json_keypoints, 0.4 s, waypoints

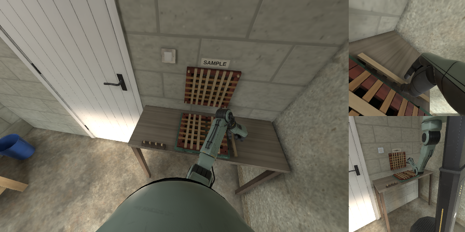R 581 -382 45, 0 -3 -100, -9 -100 3, 7, tips 20 37 149, 21 75 150, 8 52 89, -14 49 79. Base. Head 1 49. Camera 108 2 796, 66 1 -76, 2 -100 0
{"arm": {"points": [581.2, -378.6, 164.8, 581.9, -368.7, 44.4, 579.5, -395.9, 45.2], "thumb": [19.7, 37.5, 148.9], "index": [21.3, 75.3, 149.9], "middle": [7.8, 52.4, 89.2], "ring": [-13.8, 48.9, 79.1]}, "base": [0.0, 0.0, 0.000], "head": [0.022, 0.856]}

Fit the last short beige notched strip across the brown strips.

{"arm": {"points": [581.2, -378.6, 148.3, 582.0, -368.8, 27.9, 579.6, -395.9, 28.7], "thumb": [19.9, 36.9, 148.9], "index": [21.3, 74.6, 149.9], "middle": [7.8, 52.5, 88.6], "ring": [-13.8, 48.8, 78.7]}, "head": [0.022, 0.859]}
